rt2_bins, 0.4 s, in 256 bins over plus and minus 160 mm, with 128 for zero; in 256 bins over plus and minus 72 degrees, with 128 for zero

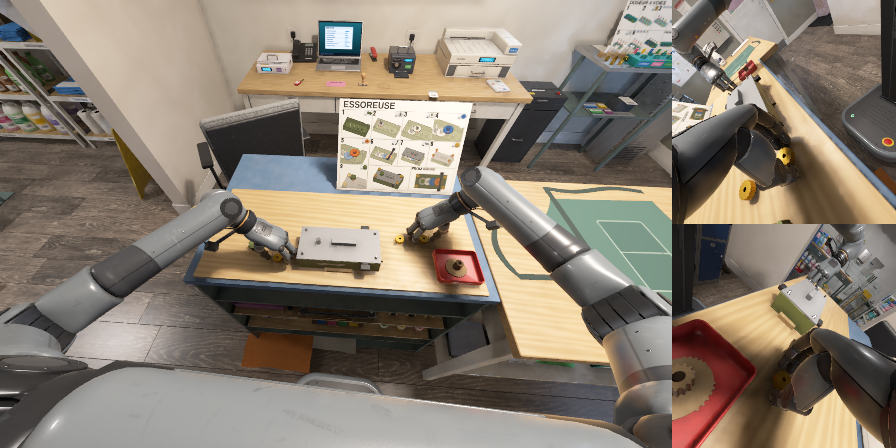R 554 -218 30, 0 -1 -100, -17 98 -1, 35, tips 16 21 123, 26 73 125, 6 73 125, -13 40 66. L 444 212 30, 0 0 -100, 3 100 0, 35, tips 17 -21 124, 26 -73 125, 6 -73 125, -13 -41 66. Base. Head 6 53. Camera 123 8 643, 60 6 -80, 10 -99 0

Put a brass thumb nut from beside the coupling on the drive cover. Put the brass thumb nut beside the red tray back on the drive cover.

0 129 129 128 129 128 129 194 128 133 129 127 121 128 128 123 128 128 128 128 128 128 128 128 128 128 195 128 122 128 127 134 128 128 133 128 128 128 128 128 128 128 128 128
